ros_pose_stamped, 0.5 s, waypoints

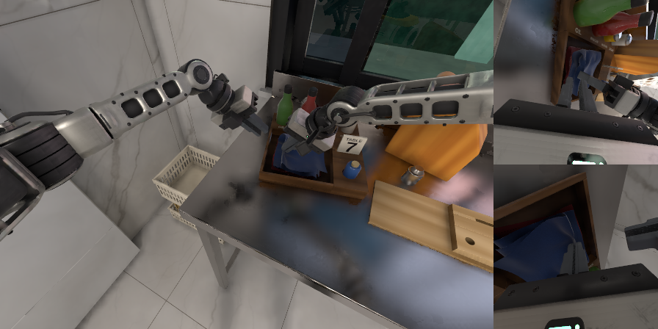R 551 -112 54, 35 38 -85, 26 84 48, 2. L 563 -36 105, 8 -69 -72, -21 -72 66, 14. Base. Head 0 49. Camera 118 0 473, 66 0 -75, 0 -100 0
right_pose: {position: {x: 0.5506, y: -0.1122, z: 0.0542}, orientation: {x: 0.171, y: 0.948, z: 0.227, w: 0.146}}
right_gripper: {position: 0.0017}
left_pose: {position: {x: 0.5633, y: -0.0355, z: 0.1045}, orientation: {x: 0.923, y: -0.085, z: 0.079, w: 0.366}}
left_gripper: {position: 0.0137}
base: {forward: 0.0000, left: 0.0000, turn_left: 0.000}
head: {pan: 0.001, tilt: 0.851}

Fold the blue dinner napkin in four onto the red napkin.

right_pose: {position: {x: 0.5566, y: -0.0962, z: 0.0462}, orientation: {x: 0.156, y: 0.977, z: 0.075, w: 0.125}}
right_gripper: {position: 0.0000}
left_pose: {position: {x: 0.5633, y: 0.0045, z: 0.1745}, orientation: {x: 0.930, y: -0.142, z: 0.068, w: 0.332}}
left_gripper: {position: 0.0454}
base: {forward: -0.0002, left: 0.0000, turn_left: 0.000}
head: {pan: 0.003, tilt: 0.850}
